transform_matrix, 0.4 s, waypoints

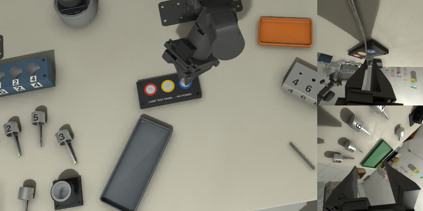R 316 -299 110, 54 3 -84, 51 78 35, 75. L 257 231 41, 35 -57 -74, 85 53 -1, 16. Camera 583 202 820, -33 -5 -94, 16 98 -11
right matrix: -0.669 0.511 0.540 0.316 0.620 0.784 0.028 -0.299 -0.409 0.353 -0.841 0.110; gripper: 0.075
left matrix: -0.395 0.847 0.355 0.257 0.623 0.531 -0.575 0.231 -0.675 -0.007 -0.737 0.041; gripper: 0.016

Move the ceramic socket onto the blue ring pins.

left matrix: -0.389 0.851 0.352 0.256 0.623 0.524 -0.580 0.232 -0.678 -0.007 -0.735 0.039; gripper: 0.006
